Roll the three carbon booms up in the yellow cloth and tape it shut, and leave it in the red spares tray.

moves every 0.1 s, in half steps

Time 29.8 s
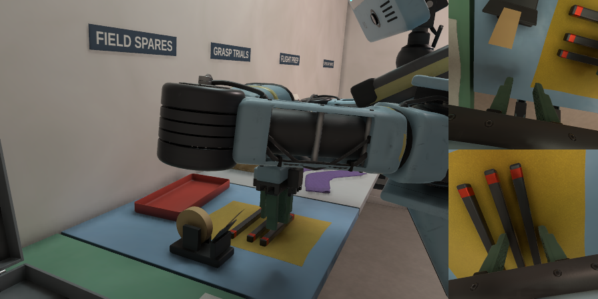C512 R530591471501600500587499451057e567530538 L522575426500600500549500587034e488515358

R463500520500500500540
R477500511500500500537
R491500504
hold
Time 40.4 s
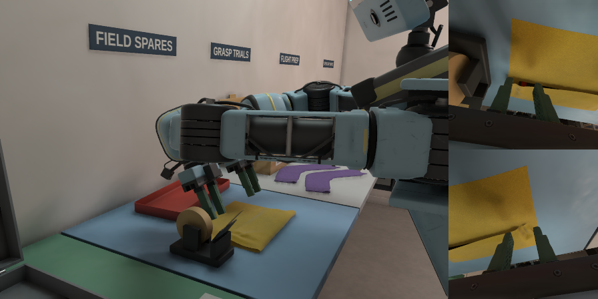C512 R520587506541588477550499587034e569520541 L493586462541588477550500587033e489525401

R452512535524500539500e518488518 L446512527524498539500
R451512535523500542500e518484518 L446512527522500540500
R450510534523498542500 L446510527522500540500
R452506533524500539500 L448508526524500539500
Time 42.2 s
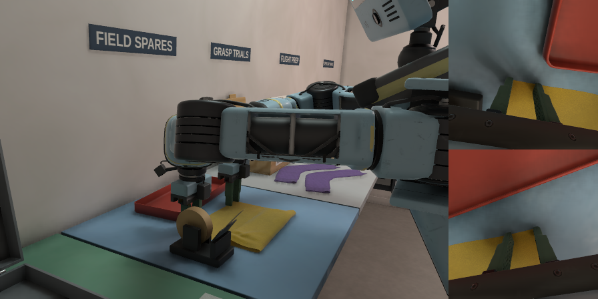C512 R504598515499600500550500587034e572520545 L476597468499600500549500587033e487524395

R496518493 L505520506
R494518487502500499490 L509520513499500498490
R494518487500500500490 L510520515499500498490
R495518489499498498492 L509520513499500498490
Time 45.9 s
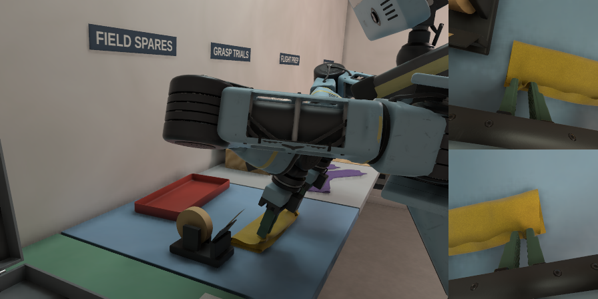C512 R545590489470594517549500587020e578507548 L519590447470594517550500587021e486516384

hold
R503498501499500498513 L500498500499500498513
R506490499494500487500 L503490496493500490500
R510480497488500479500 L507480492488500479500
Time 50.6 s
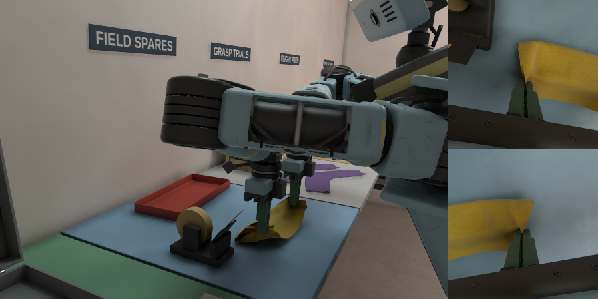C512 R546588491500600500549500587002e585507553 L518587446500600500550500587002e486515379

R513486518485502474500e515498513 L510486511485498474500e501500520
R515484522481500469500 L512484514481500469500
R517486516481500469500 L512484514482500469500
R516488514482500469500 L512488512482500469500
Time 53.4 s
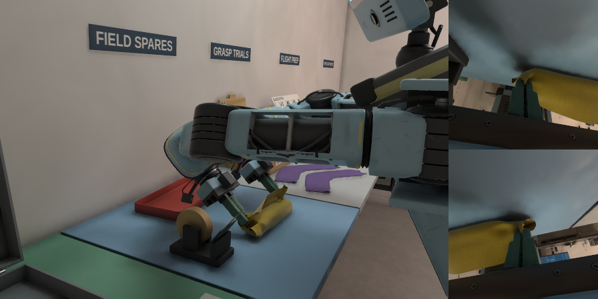C512 R539590508563569464549500587002e575526547 L510589461563569465549500587002e493526410

R491506504518500531500 L493508504518500531500
R493506504518500531500e529464523 L493506504519500531500
R494506505518500531500e528464522 L494506505519500531500
R496504504519500531500e524468517 L495504503518498531500
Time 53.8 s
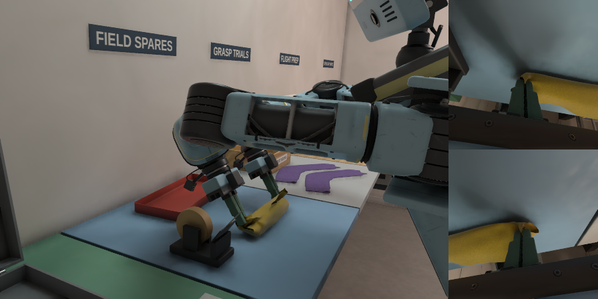C512 R538591509545586474549500587002e580518552 L509590462545586475549499587002e490518404

R495504503519500531500 L495504503518498531500
R495504503518500531500 L495504503518500531500
R496504502518500531500 L496506502517500530500
R499504503518500531500 L498504501517500530500
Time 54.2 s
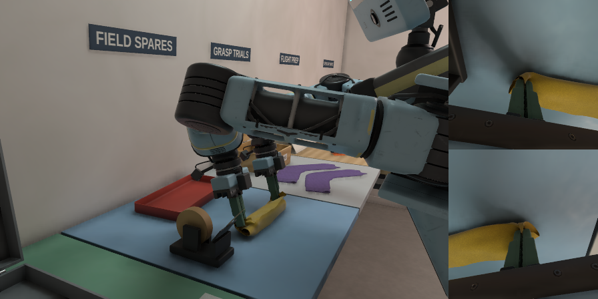C512 R537592510523596487549500587002e586513555 L508591463523596487549500587002e489511398

R498504501518500531500 L500504500518500531500e503464487
R498504501518500531500 L500504500518500531500
R500504500519500531500e513476503 L502504499517500530500
R502504499519500531500 L502504499519500529500
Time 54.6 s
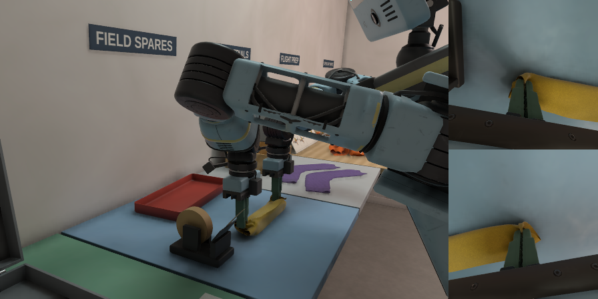C512 R537593510500600500550500587002e590508557 L508592463500600500549500587002e490504396

R504504498517500530500 L501504497517500530500e510470506
R502506499511500522500 L502506499512500521500
hold
L500504500501500502500
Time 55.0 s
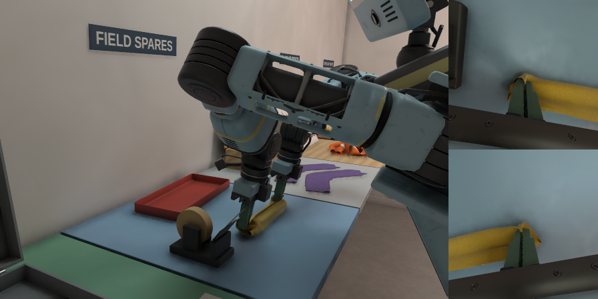C512 R537593509483598509550501587002e592507558 L508592462485598509549499587002e491499397

hold
hold
R500502504501500497512
R499498507500500496500
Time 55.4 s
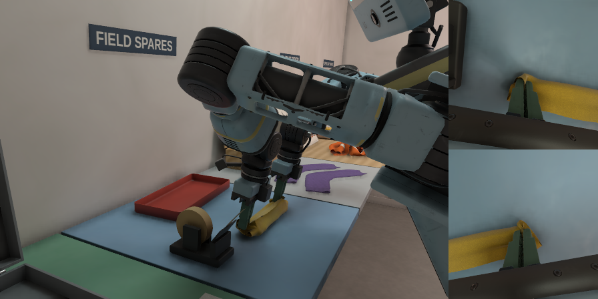C512 R537593510485599508549500587011e592507558 L508592462485598509549499587002e491499397

R496482506489500496500
R493466504476500496500
R490466494469498500500
R488476481466498503500
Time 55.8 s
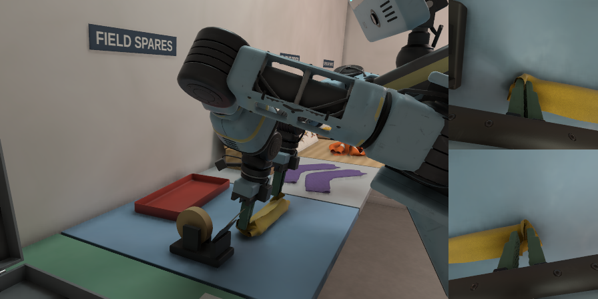C512 R536588510487599494549512586014e598507561 L508592462485598509549499587002e491499397

R489486474464498504500
R489492470465496506500e521524512 L499502498
R493496468465498511500e529526514
R494498465468500516500e531530514
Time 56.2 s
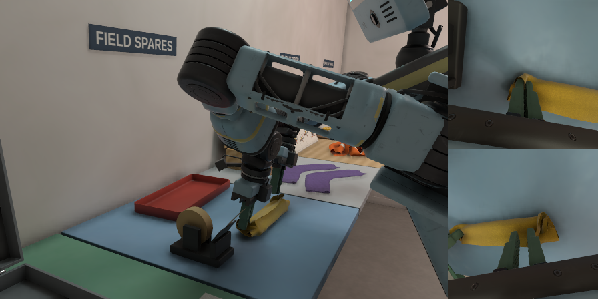C512 R534586504484594471547533582014e604512564 L508592462485598510549499587002e491499396

R497500466469500518500
R499502467470500517500
R498506470472500516500
R497506475474500515500
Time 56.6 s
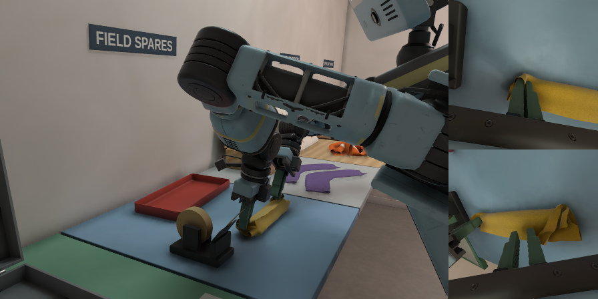C512 R533586496472581449541558570014e610520567 L508592462485598509549499587002e491499397

R497508484483500511500
R498508492492500506500
R498506496
hold
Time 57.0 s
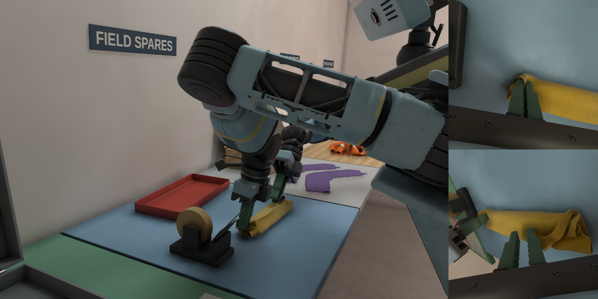C512 R533587494468575442537566565014e612524567 L508592462485598509549499587002e491499397

hold
hold
hold
R500504500 L498502496498500501516
R500506500 L495496494
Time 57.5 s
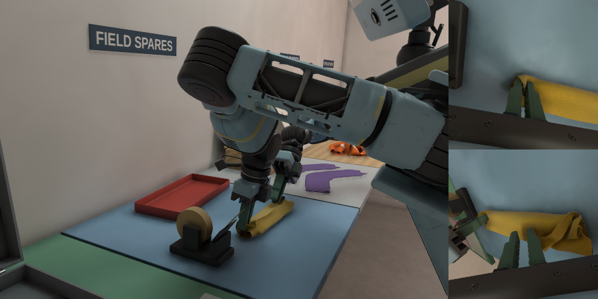C512 R533588494468575442537566565014e612524567 L508592462485598509549500587014e491499397

L496458497
L499418503499504498517
L504404507496524496500e512452474
L506412504490548494500e511462477
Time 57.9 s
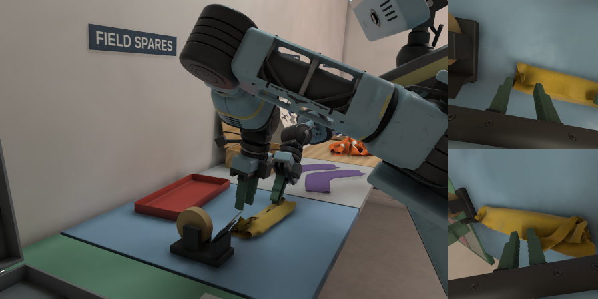C512 R533588494468575442537566565014e612525567 L508576462488599508559501581035e492492392

L505418493488564493500e506474471
L503426479487570491500e499486462
L499444453486572489500e496494451
L495464431487572491500e493502436
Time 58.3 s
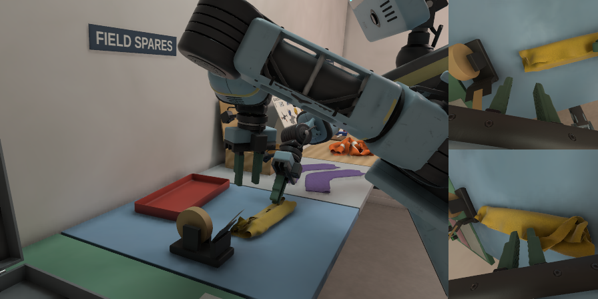C512 R533588494468575442537566565014e612525567 L509562455497600502591502541035e493488384

L492480419492572502500e494506425
L489492419498572514500e500502420
L487498419502572521500
L485498420502572526500
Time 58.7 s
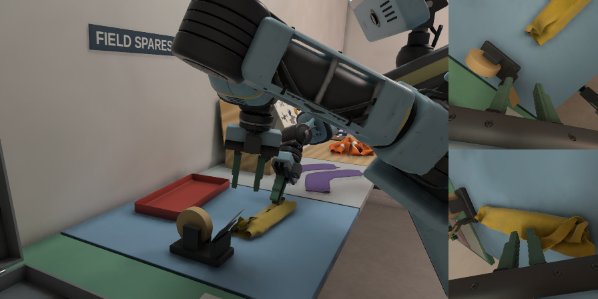C512 R533588494468575442537566565014e612525567 L507560438487599504598513488035e493489366

L485498420503570525500
L488498426502566521500e514542393
L493500454500540513500e508534431
Le501516479
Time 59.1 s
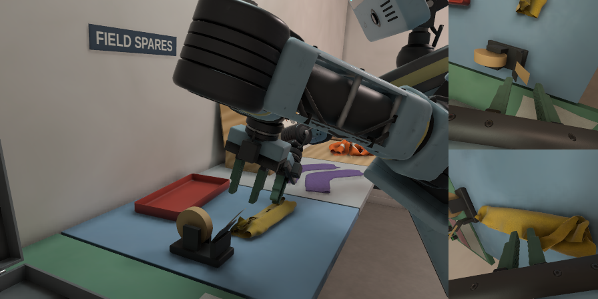C512 R533588493468575442537566565014e612525567 L505560425477597512584526453035e496496346

L498500501
R501502502 L501500502500500500500
L500500500
L500500500500500500500
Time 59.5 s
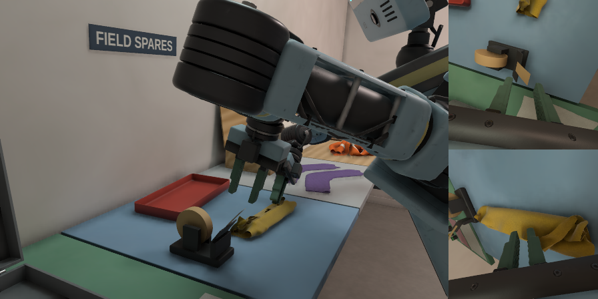C512 R533588494468575442537566565014e612525567 L505560425477597512584526453035e496496346

hold
hold
hold
hold
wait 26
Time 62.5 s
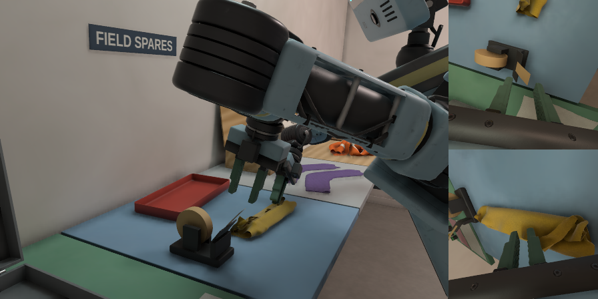C512 R533588494468575442537566565014e612525567 L505560425477597512584526453035e496496346

hold
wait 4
L500518500500500500495
L500534500
L498542501
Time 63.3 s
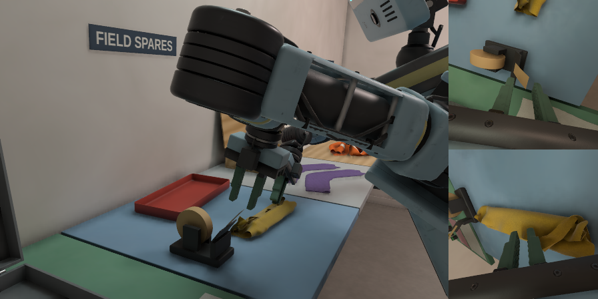C512 R533588494468575442537566565014e612525567 L505564425477597512584526453030e495498346

L495538503502500499500
L496524502
hold
hold
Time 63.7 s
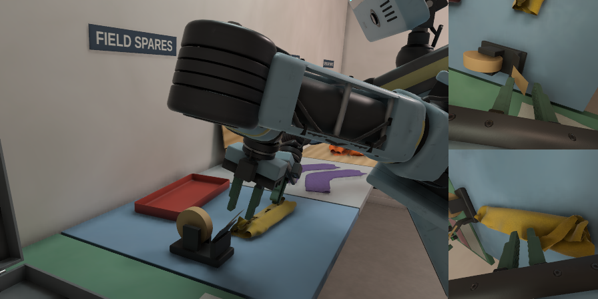C512 R533588494468575442537566565014e612525567 L504569426478597513585526453030e494501347

L501498502500500500470
hold
L500500500
hold
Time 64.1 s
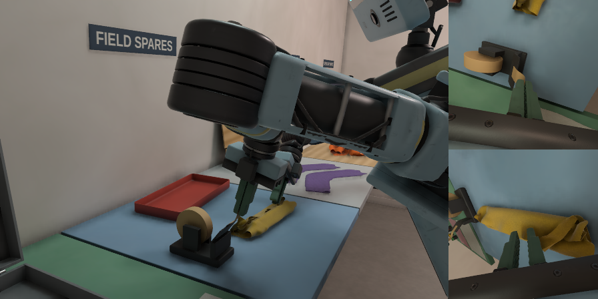C512 R533588494468575442537566565014e612525567 L504569426478597513585526453001e494501347

hold
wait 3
L498498501499500498500
L489494505496500493500
L481490512492500488500e498488514
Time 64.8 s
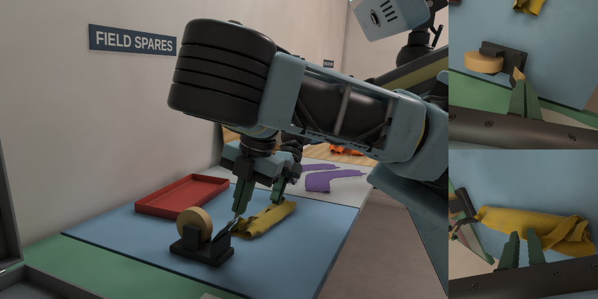C512 R533588494468575442537566565014e612525567 L503568427481598511585522453001e494501347

L478490513490500485500e497488521
L476494514489500483500e495494521
L474500515490500480500e493500526
L470502517489500477500
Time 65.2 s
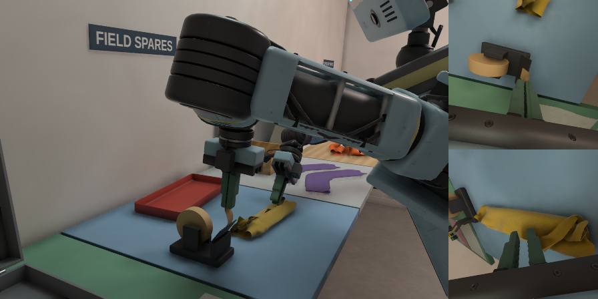C512 R533588494468575442537566565014e612525567 L497567430495600503587506452001e492499352

L469502518486500476500
L469500518486500476500
L470498517488500479500
L470490517488500481500
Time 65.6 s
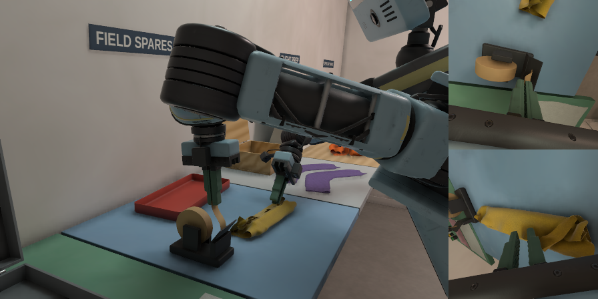C512 R533588494468575442537566565014e612525567 L491567433512599493587486452001e490501360

L476472514
L481452512
L489434505504500509500e511466495
L496430502508500516500e514462484
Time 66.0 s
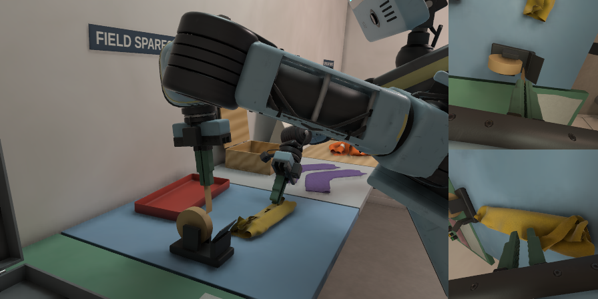C512 R533588494468575442537566565014e612525567 L487557435513599493586485452001e490497363

L500454500e511474486
L500484500502500504500
hold
hold
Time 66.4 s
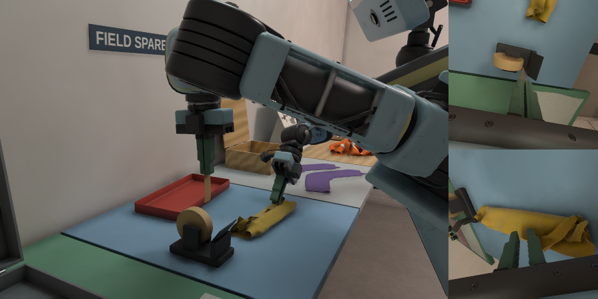C512 R533588494468575442537566565014e612525567 L487551435508600495587491452001e492494362

hold
hold
hold
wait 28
L526502534507502510500
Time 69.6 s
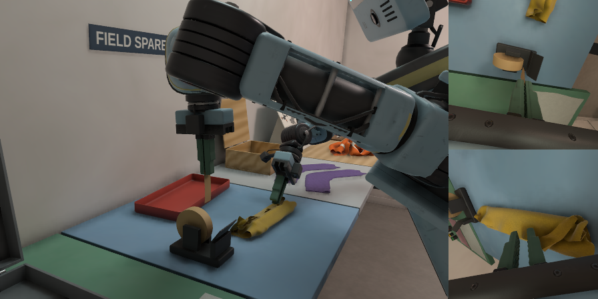C512 R533588494468575442537566565014e612525567 L487551435508600495587491452001e492494362

L553502567515504522500
L567502581518504527500e504472554
L567500581518504527500e509466563
L567502581518506527500e511468573
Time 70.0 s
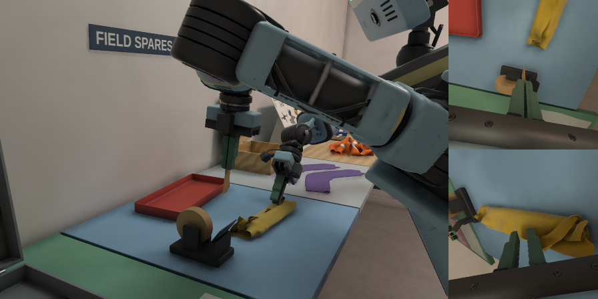C512 R533588494468575442537566565014e612525567 L499552451490599506585512449001e492489372

L564504580518506527500e515472580
L563514578518504527500e518476587
L562528576520504526500e523486596
L557544570520506526500e525494597
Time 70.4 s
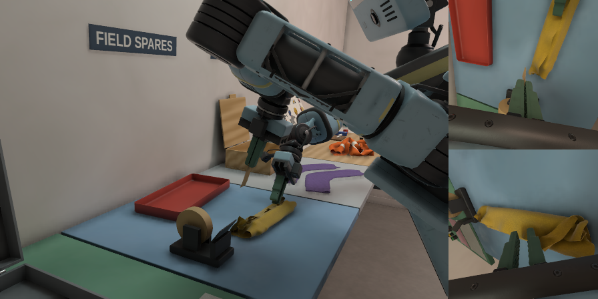C512 R533588494468575442537566565014e612525567 L513555468470593519579536450001e496484391

L551560562517506525500
L547572555512504516500
L543574546
L525548528501500502500
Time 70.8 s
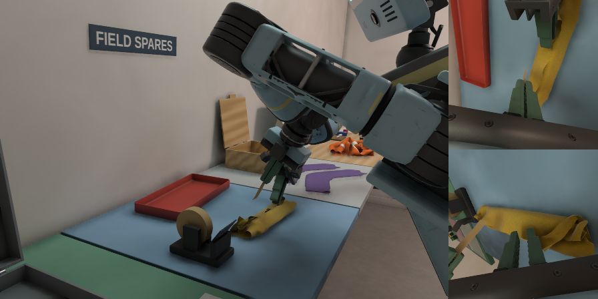C512 R533588494468575442537566565014e612525567 L523569481459587528572549451001e501489412

L507516510501500502500
hold
hold
hold
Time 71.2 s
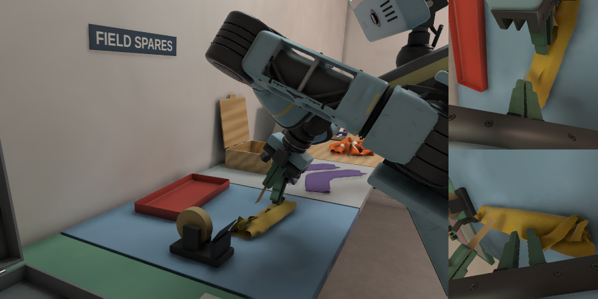C512 R533588494468575442537566565014e612525567 L524571482459587528571550451001e501491414

hold
hold
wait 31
L500504500
L499518498
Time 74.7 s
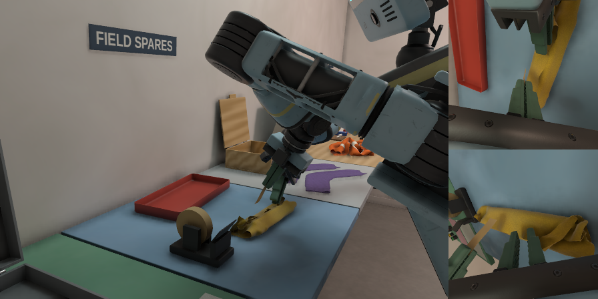C512 R533588494468575442537566565014e612525567 L524572482459587528571550451001e501491414

L501530497
L502530499
L500524500e503508510
L500518500499500498500
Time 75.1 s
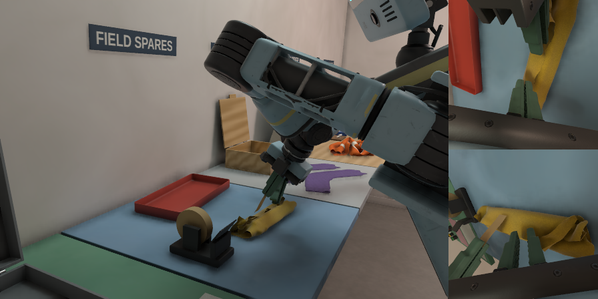C512 R533588494468575442537566565014e612525567 L524577482459587528571550451001e501494416

L502514499496500496500
L508514494493500490500
L513514491490500485500
L515514490486500480500
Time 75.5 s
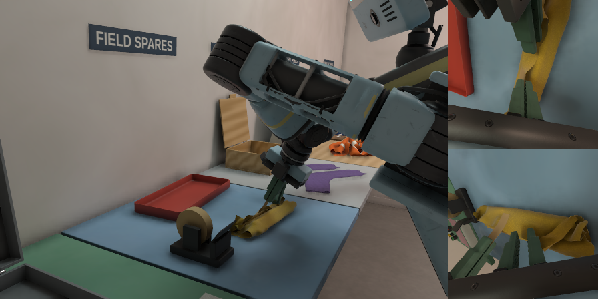C512 R533588494468575442537566565014e612525567 L525581481464590525574544449001e500496416

L515516490484500477500
L513518491484500477500
L512518492484500477500
L510518493484500477500
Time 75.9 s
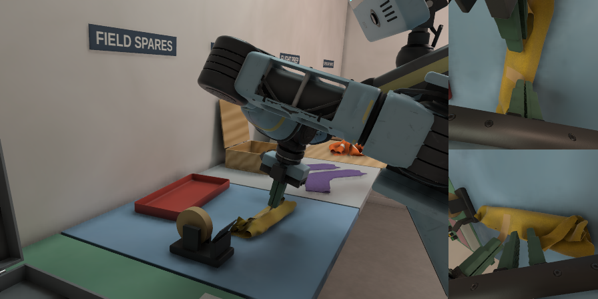C512 R533588494468575442537566565014e612525567 L528585479481597513580522445001e497501414

L506518495485500478500
L504520496485500478500
L504518498486500480500
L502514499491500487500e497514504
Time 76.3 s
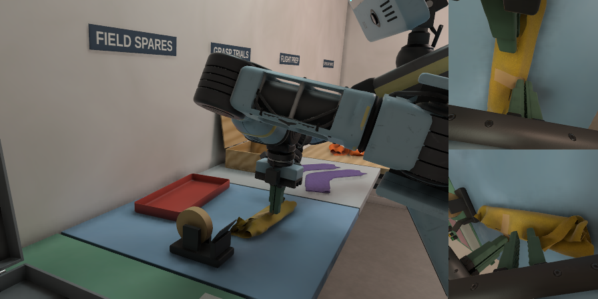C512 R533588494468575442537566565014e612525567 L529589478497600502583503444001e496508414

Re497496499 L500512500
L500506500499500498500
hold
hold
